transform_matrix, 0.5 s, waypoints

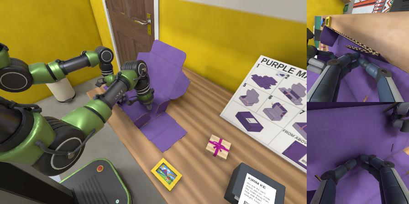R 517 -18 844, 20 39 -90, 5 91 41, 10, tips 0 -13 145, 12 14 147, -12 14 147. L 438 80 853, -2 -76 -65, -23 64 -74, 0, tips 0 5 144, 12 -3 145, -12 -3 146. Base. Camera 247 -448 1371, 42 56 -71, 78 -63 -3
right matrix: -0.979 0.048 0.201 0.517 0.124 0.913 0.389 -0.018 -0.165 0.405 -0.899 0.844; gripper: 0.010; thumb: 0.000 -0.013 0.145; index: 0.012 0.014 0.147; middle: -0.012 0.014 0.147
left matrix: -0.973 -0.228 -0.019 0.438 -0.134 0.635 -0.761 0.080 0.186 -0.738 -0.649 0.853; gripper: 0.000; thumb: 0.000 0.005 0.144; index: 0.012 -0.003 0.145; middle: -0.012 -0.003 0.146
base: 0.000 0.000 0.000

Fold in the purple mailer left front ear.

right matrix: -0.980 0.049 0.195 0.516 0.123 0.912 0.390 -0.019 -0.159 0.406 -0.900 0.832; gripper: 0.042; thumb: 0.000 -0.045 0.150; index: 0.012 0.014 0.146; middle: -0.012 0.014 0.146
left matrix: -0.973 -0.230 -0.023 0.439 -0.132 0.634 -0.762 0.080 0.190 -0.738 -0.647 0.852; middle: -0.012 -0.002 0.146
base: 0.000 0.000 -0.001
